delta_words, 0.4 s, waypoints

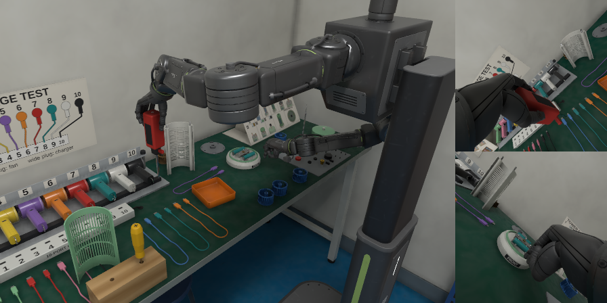R 172 707 1268, -37 87 34, -63 -50 59, 0, tips 17 37 67, 15 38 104, 5 37 63, -9 34 56, -19 32 50. L -197 421 927, -6 100 -6, 67 -1 -74, 35, tips 16 -16 104, 18 -65 105, 4 -63 106, -10 -61 102, -23 -59 92. Base. Camera 1582, 1 48 88, 100 -2 0

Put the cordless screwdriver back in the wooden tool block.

R right 0t501501501i499502500m500500500r500500500l500500500 L left 29 down 29 near 115 tipaway 0 close 15t501458480i499526492m500513496r500507499l500499500 B500500500
